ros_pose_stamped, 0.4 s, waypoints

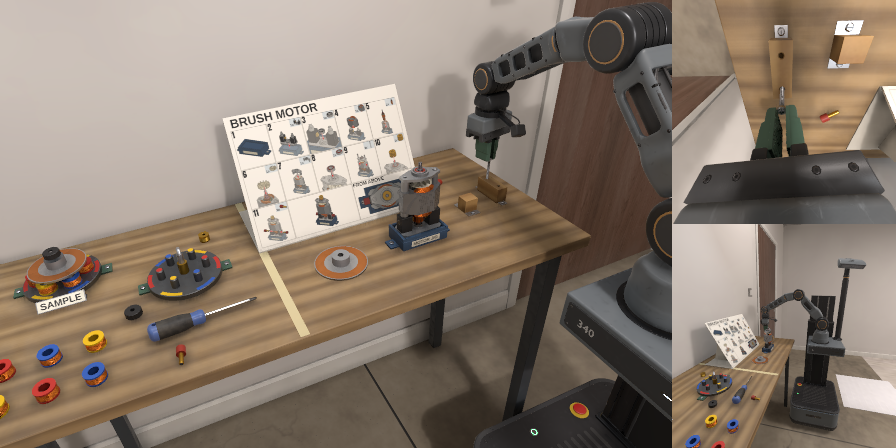R 51 -518 101, 0 2 -100, 98 17 0, 9. Base. Camera 777 345 634, -29 -78 -56, -92 39 -6
pose: {position: {x: 0.0506, y: -0.5180, z: 0.1011}, orientation: {x: -0.643, y: -0.766, z: -0.007, w: 0.005}}
gripper: {position: 0.0091}
base: {forward: 0.0000, left: 0.0000, turn_left: 0.000}

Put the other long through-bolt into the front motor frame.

pose: {position: {x: 0.0744, y: -0.4829, z: 0.2035}, orientation: {x: -0.488, y: -0.873, z: -0.005, w: 0.005}}
gripper: {position: 0.0000}
